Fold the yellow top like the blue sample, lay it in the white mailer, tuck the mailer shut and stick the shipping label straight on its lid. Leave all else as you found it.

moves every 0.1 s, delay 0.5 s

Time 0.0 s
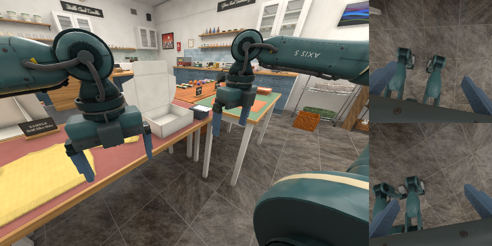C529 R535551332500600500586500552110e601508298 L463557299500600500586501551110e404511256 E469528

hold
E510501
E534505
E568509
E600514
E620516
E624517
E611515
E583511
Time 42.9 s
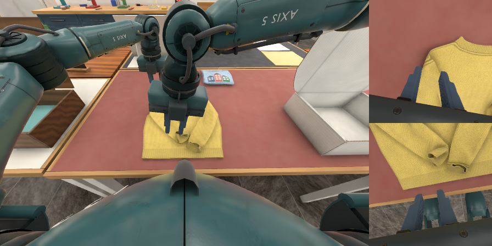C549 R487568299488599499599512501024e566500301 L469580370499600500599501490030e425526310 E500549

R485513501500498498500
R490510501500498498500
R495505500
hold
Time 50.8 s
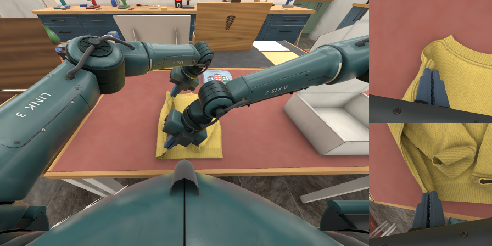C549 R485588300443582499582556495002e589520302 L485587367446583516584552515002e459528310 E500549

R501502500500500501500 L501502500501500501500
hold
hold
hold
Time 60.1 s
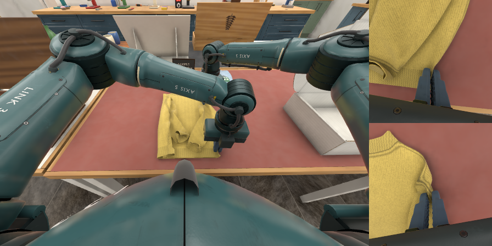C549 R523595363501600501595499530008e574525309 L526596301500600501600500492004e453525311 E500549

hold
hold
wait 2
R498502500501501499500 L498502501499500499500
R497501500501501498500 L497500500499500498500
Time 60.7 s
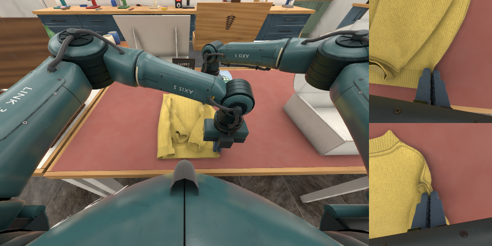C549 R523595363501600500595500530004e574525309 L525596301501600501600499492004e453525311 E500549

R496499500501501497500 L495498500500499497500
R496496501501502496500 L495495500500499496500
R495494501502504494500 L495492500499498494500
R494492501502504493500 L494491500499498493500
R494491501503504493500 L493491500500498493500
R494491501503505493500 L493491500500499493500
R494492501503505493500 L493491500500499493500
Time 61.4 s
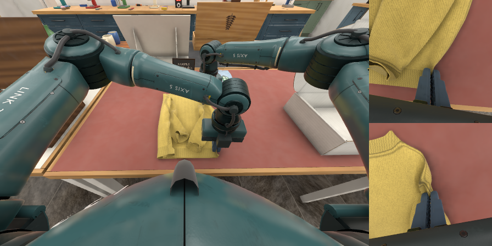C549 R522595362504600501596496529004e571524309 L524595301504600500600496493004e448525311 E500549

R494492501503505493500 L493491499499498493500
R494492501503505493500 L493491499499498493500
R494492501503506494500 L492492500500499493500
R494494500503505494500 L491495500500499493500
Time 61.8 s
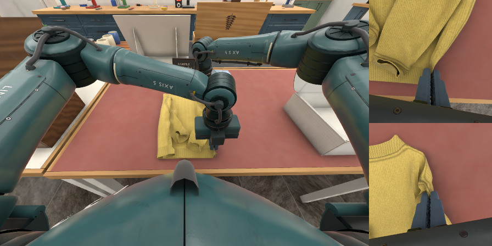C549 R519591363514599504596485522004e565521309 L521591301514599500599486496004e440524311 E500549

R494496500504505494500 L492496499500498493500
R493497500504505494500 L492497499499498493500
R493498500504505494500 L491498500499498493500
R493499500504504493500 L491500501499499493500
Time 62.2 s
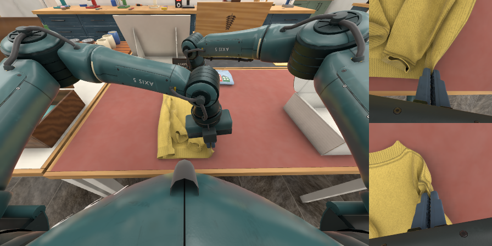C549 R517588363524597507596475514004e558519309 L518587300524597499597476498004e430525311 E500549

R493499500504504493500 L492500500500499493500
R493499500504505494500 L492499500500498493500
R493500500504505494500 L491499500499498493500
R493500500504504494500 L491500500499498493500
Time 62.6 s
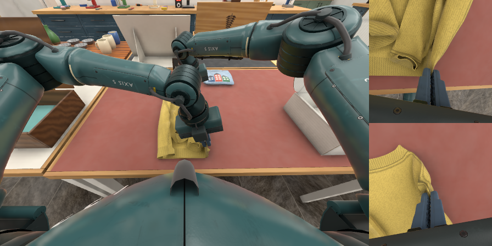C549 R514586363533594510594466505004e551518309 L515585300535594500594465501004e421527309 E500549

R493500500505504494500 L492501500499499493500
R493502500506504494500 L492502500499499492500
R493504500505504494500 L492504500499499492500
R493506500505504494500 L492506501500498493500e480508489
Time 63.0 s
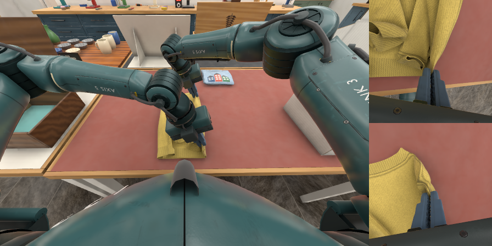C549 R511585363543589513590458496004e543519308 L511585300544590500590456503004e411531306 E500549

R493507500506504495500 L492507500500498494500
R494506499505503495500 L493507500499499494500
R495505499504502496500e491509499 L494506500499500495500
R496506500503502497500e493510499 L496505501500500497500
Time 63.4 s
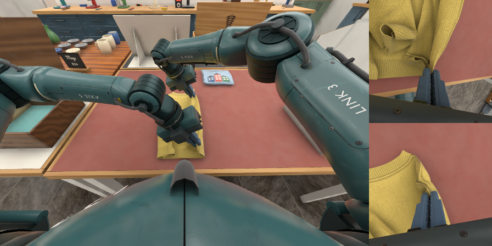C549 R508586363551584517586450487004e535521307 L508586300554584500584446506004e402536302 E500549

R498505500502502498500e494508499 L498504500500499498500
hold
R499500500501500500500 L499500500500500499500
hold
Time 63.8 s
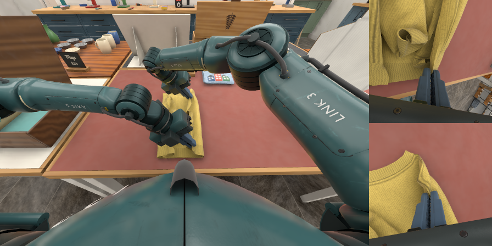C549 R505587363558579520581445479004e530525306 L505588300562579500578438508004e396539298 E500549

L500500500
hold
hold
hold
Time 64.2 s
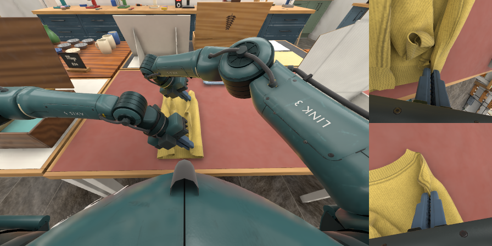C549 R504590363561577521579444477004e528528306 L504590300564577500577436508004e394540296 E500549

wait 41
R500500500500500500511 L500500500500500500510
hold
hold
hold
R499499500 L498498500
R496497500 L494495500
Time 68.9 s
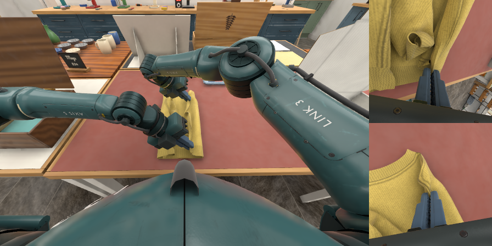C549 R504590363560577522580444476005e528527306 L504590300564577500576436508008e394540296 E500549

R492494499500500499500 L488490500
R489491498 L484485499501500501500
R491486497499499501500 L481479500501501504506
R495481497498499504500 L480473502501501509500
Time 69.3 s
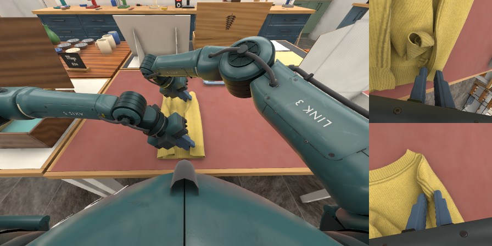C549 R504589363560577522580444476015e528527306 L503589300564577500576436508014e394540296 E500549

R499479498497498507505 L478472502501502513509
R500482499496497509500 L476474503500502515500
R500485499497497510500 L472479507500502515504
R499487499497498510500 L468485513500502514500
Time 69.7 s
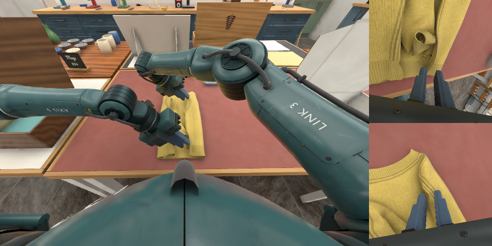C549 R500585362560577521580444477015e525527304 L497583300562578501578438507016e389536292 E500549

R499489500497498510505 L465489517500502512500
R500492500496497510500 L464491521500501511500e493490490
R502493500497497509500 L467493524501501510505
R503495500497498509500 L469494527501501509500
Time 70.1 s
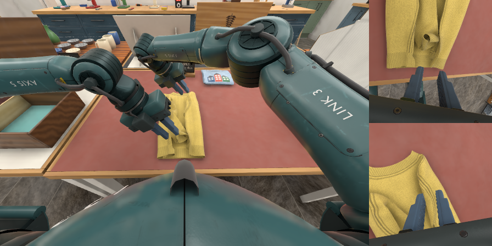C549 R499578361550584520587453482020e532519306 L486572302546589500589455504029e388527290 E500549

R505497501497499510504 L475496530500501509500
R508497503497498510500 L483497534500500508500
R512497503497498510500 L492499537500500507504
R513498503497498510500 L499502539500500505500
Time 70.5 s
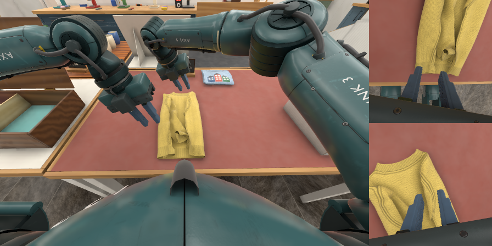C549 R500574362536592517593465488025e540515307 L472568311531595500595469502034e385523286 E500549

R515498504496498510504 L505503539500500504500
R515498505496498510500 L507504539500500503500e524497519
R514499506497498509500 L508505538500500503500e525498518
R513499506497498509500 L509505538e527499518
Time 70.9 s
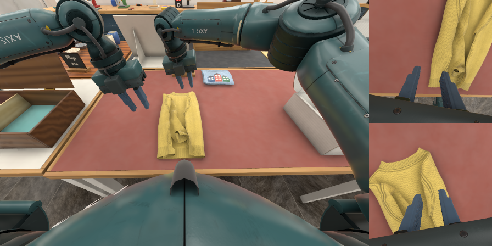C549 R503572362522597514597479492029e550514308 L464566325520598500598480501038e388522289 E500549

R512499507496498510505 L511507538
R510499508496498510500 L512508538
R508502509496498509500 L513511536
R506505511496497509500 L514514535
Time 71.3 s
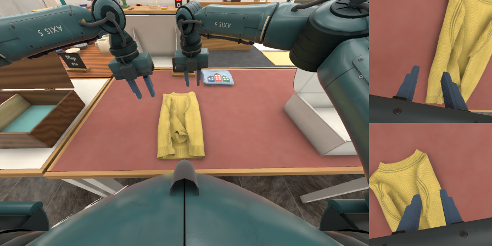C549 R509572364508599509600493495033e561516308 L466568342515599499599485501038e399521298 E500549

R505509511497497507500 L514514532
R502512510 L513514526
R499513507499500501503 L511511519501500500503
R498510504 L508509514
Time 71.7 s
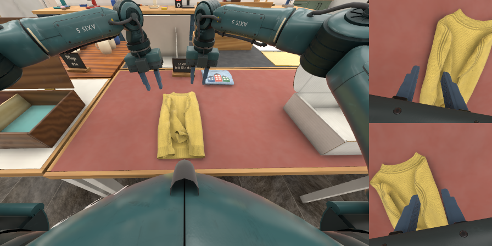C549 R514572368493600503600507498038e567519309 L471572358514599499599486501038e411523305 E500549

R499507502 L505505509
L502503504
hold
L500500500
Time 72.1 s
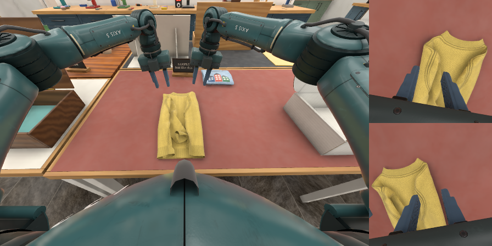C549 R515576372486599500599514501040e566524310 L476577369514599499599486500041e424527310 E500549

hold
hold
hold
R499502501 L500502501
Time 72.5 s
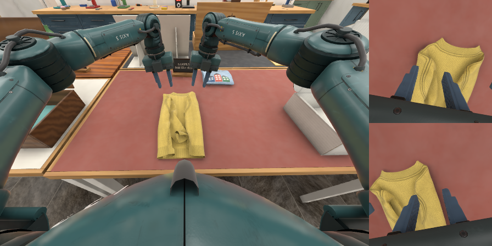C549 R514578372486599499599514500041e565525310 L477579372514599500599486500041e427528311 E500549

R497505503500500499492 L499505502500499501491
R496508504501499498500 L498509502500499502500
R495510505501499498493 L497512502500500502490
R494514506500500498500 L498514502500500503500
R494517506500500498500 L498517503
R496519504500500498500 L499518502500500502500
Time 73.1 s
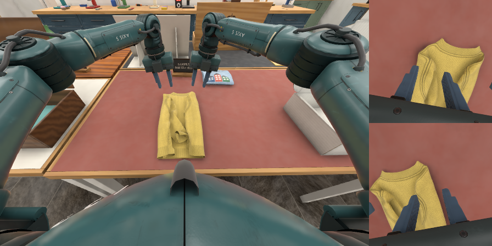C549 R514579373487599500599513500035e563525310 L477579372513599500599487501039e428528311 E500549

R497519503500500498500 L499518501500500502500
R498517502501500498500 L501515501
R499514501 L500513501500500501500
R500510501 L500510500
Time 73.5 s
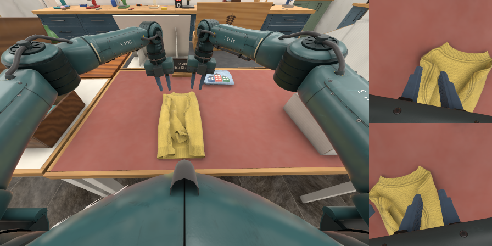C549 R512585375490600500599510501028e558529311 L476585373510600500600490501029e429530311 E500549

R500507501 L500506500
L500503500
hold
hold
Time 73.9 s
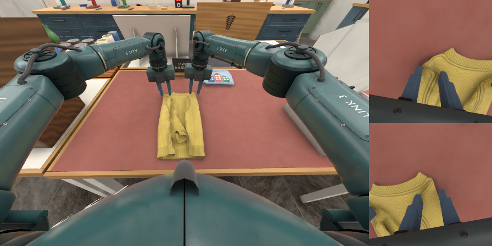C549 R511592376493600500600507502028e555532312 L476592374507600500600493501029e430534312 E500549

R500500500
hold
hold
R500502500 L500501500
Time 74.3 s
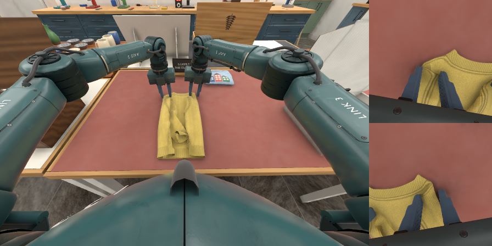C549 R511594376492600501600508501028e555533312 L476594374507600500600493501029e431535312 E500549

R500503500 L500502500
R500504500 L500503500
R500503500 L500503500
R500503500 L500503500
R500503500 L500503500
R499504500 L500503500
L500503500
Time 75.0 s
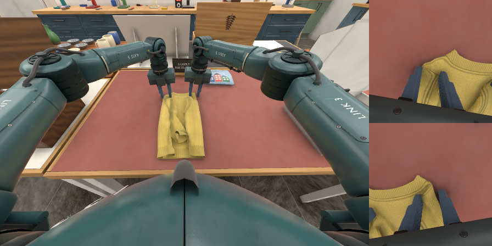C549 R511595376492600500600508501028e555534312 L476595374507600500600493501029e431535312 E500549

R500503500
R500504500 L500504500
hold
hold
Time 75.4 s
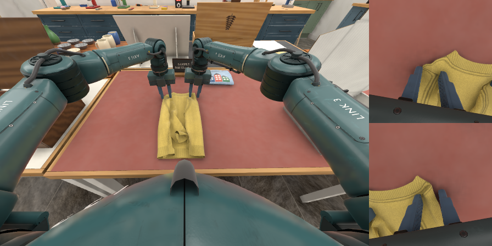C549 R511596376492600501600508501028e555534312 L476595374507600500600493501029e431535312 E500549

hold
R499503501499500499495 L500504500500500500493
L501504500
R499504500500500499494 L501503500499500500490
R499504500 L503503500
R500504500500500499493 L503503500500500500493
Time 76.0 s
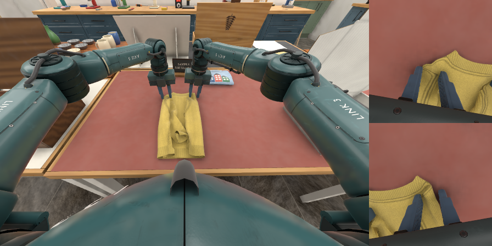C549 R511596376492600501600508501028e555535312 L476595374507600500600493501029e431535312 E500549

R499504500 L504503500
R499504501500500499496 L503503500500500500496
L503504500
R500504500500501500495 L503504500
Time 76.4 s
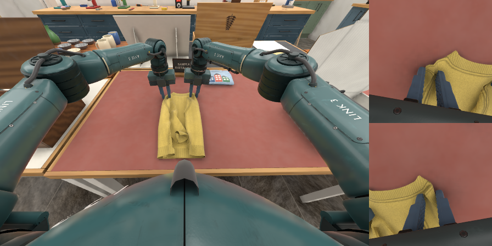C549 R510596376492600500600508502019e553535312 L476595374507600500600493501019e431535312 E500549

R499504500 L504503500
R499504501 L504503500
L504504500
R499504500
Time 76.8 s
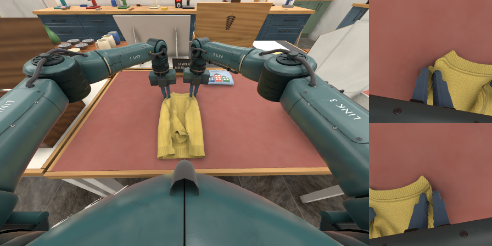C549 R509596376493600501600507502009e552535312 L477595374507600501600493501009e432535312 E500549

L502503500
hold
L502504500
hold
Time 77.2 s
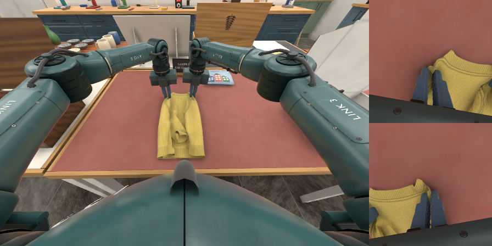C549 R508596376492600501600508501004e552535312 L478595374507600501600493501009e432535312 E500549

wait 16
L500501501500500500500
hold
hold
L500502500500500500495
hold
L500501501
hold
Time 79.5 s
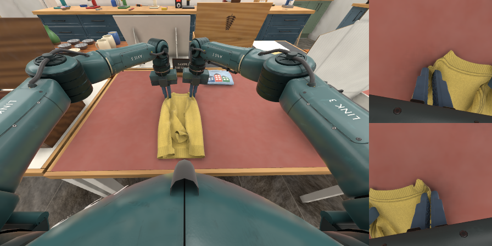C549 R508596376492600501600508501004e552535312 L478595374506600501600494501009e433535312 E500549

hold
hold
L500501500500500500509
hold
